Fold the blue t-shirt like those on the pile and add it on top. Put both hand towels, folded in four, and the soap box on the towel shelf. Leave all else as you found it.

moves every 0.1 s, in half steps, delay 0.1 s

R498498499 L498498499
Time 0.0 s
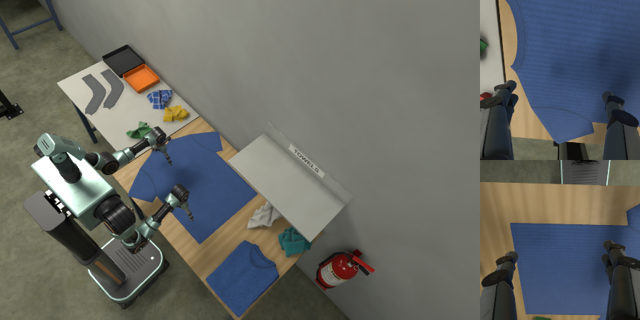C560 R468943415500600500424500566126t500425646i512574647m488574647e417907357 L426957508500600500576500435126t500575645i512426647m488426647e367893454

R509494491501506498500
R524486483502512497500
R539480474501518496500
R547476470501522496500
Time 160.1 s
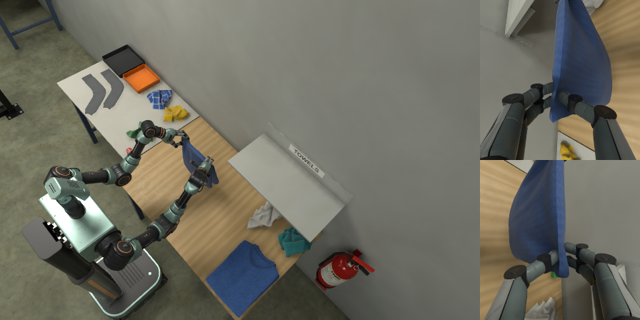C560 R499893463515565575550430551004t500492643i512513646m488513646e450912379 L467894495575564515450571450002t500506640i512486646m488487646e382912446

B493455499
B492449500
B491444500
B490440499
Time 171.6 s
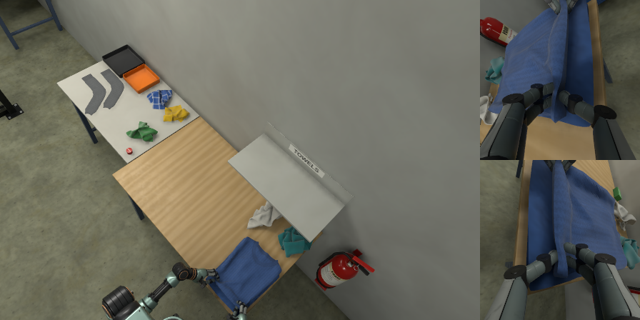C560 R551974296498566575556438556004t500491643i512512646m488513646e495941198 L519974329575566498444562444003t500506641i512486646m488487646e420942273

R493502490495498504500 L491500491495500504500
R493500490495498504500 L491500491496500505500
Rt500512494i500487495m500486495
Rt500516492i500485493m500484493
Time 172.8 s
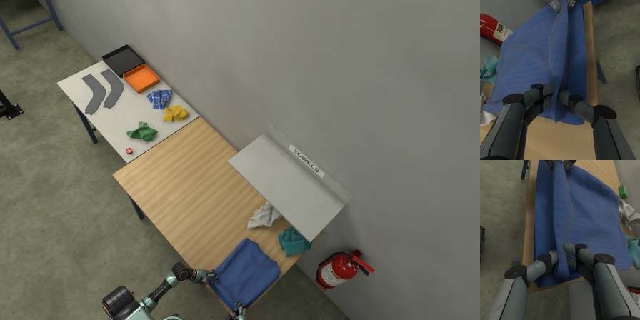C560 R550974294495569572558443558003t500492643i512511646m488513646e495941197 L517974327573569496442558442003t500507641i512486646m488486646e420942273

R496498495490500510500t500490502i500506500m500504500 L494496495491500509500t500514504i500494501m500494501
R496496495490500510500t500486502i500511501m500508500 L495496496490500510500t500515503i500490501m500491501
R496496495490500510500t500488502i500506501m500505500 L495494496490500510500t500511502i500494500
R496496495490500510500t500485501i500507500m500509500 L495496496490500510500t500513501i500494500m500494500
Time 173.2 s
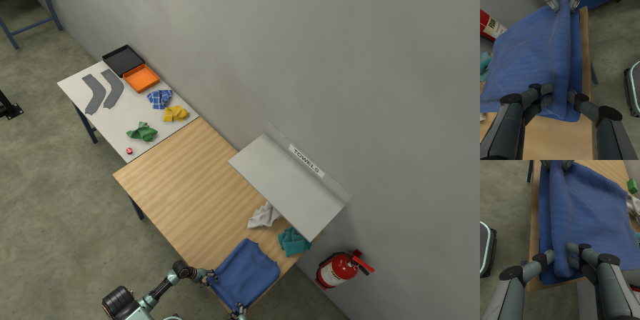C560 R549974293490573567562452562021t500482645i512519646m488520646e498942199 L516973326568573490438548438024t500521645i512480647m488479647e421942276

R496496495490500510500t500487501m500505500 L496496495492500511500t500511501
R497496498491500509500t500494500i500505500m500504500 L498496496491500509500t500506500i500496500m500496500
R495496496491500509500t500499500i500505500m500503500 L495496494491500509500t500501500i500496500m500496500
R490496490t500502500 L490496490t500498499
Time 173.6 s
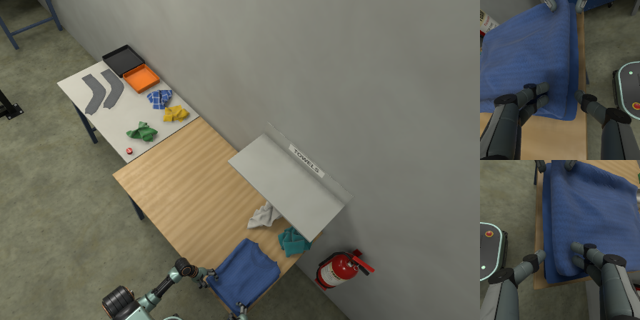C560 R549974292485577563565460564039t500469646i512524646m488526647e500942201 L515973326563576486436541435039t500531646i512476647m488475647e424942278

R483496486 L486498485
R478498479 L481498479i500499500
R475498477 L476498475t500499500i500499500
R473498473 L471498472
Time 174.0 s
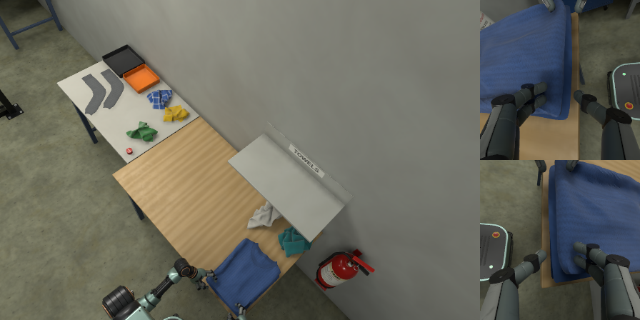C560 R546973289484578561566462565040t500471646i512528646m488528647e498942200 L512973323561578484435538434040t500530645i512473647m488472647e422942276

R471496472t500498500i500502500m500502500 L469496471t500502500i500497500m500498500
R469490471 L469490471501502498500
R470486473501500498500i500502500 L473486473
R480488483 L483488483501500498500
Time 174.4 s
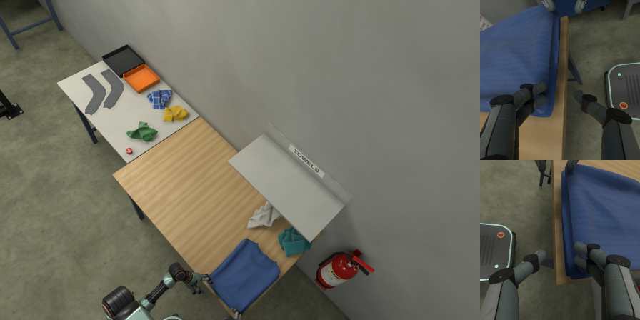C560 R540973283484578561566462565043t500470646i512529646m488530647e492941195 L506972317561577484435538434043t500531645i512471647m488470647e417941270

R493494493501500498500 L493494493
hold
L500500500
hold
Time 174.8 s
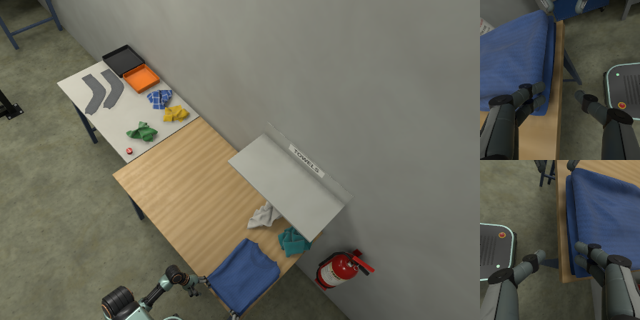C560 R538971281485577562565461565044t500469646i512530646m488530647e488940193 L504971315562577484435539435044t500531645i512470647m488470647e415940267

hold
hold
L498500499
hold
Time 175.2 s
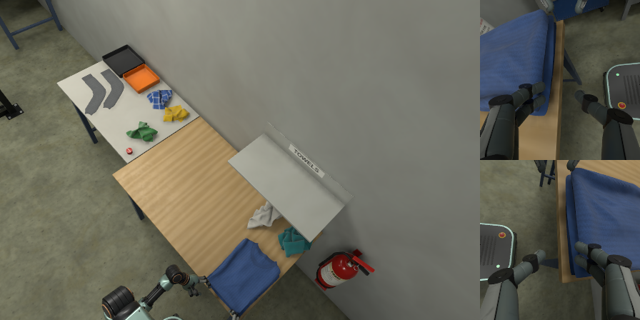C560 R538971281485577562565461565044t500469646i512530646m488530647e488940193 L504971315562577484435539435044t500531645i512470647m488470647e415940267

hold
hold
R503488492502496494500t500492500i500508500m500508500 L494488505508502499500t500508500i500492500m500492500
R507478487503494485500 L489478509514504498500
R509472484501494481500 L486474509517506497500
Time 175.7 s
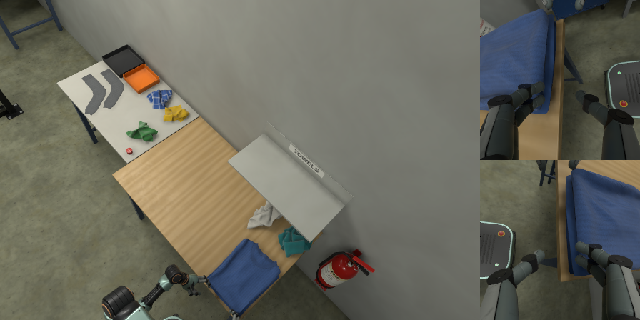C560 R539970280486577562563459566051t500466646i512533646m488534647e489940192 L504970316562577487435542437051t500535645i512467647m488467647e414940267

R509470484502494480500 L483474510520506497500
R512468484502494480500m500501500 L483472513520506497500
R513470482502494480500 L485470511521506498500
R513470485502492477500 L485470511521508498500
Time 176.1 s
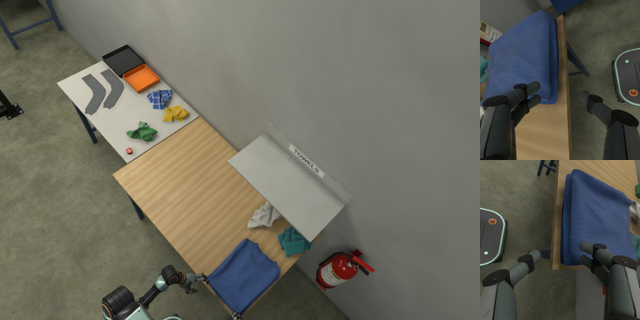C560 R541964277495578563553449567059t500461646i512538646m488538647e487939190 L500964319563577494433551446060t500539645i512462647m488462647e411940267

R513468485503492475500 L485470511522508496500
R509470487503490475500 L483470513525508496500
R508472489502488474500 L483470513527508497500
R507472493500484476500 L486470512524512500500
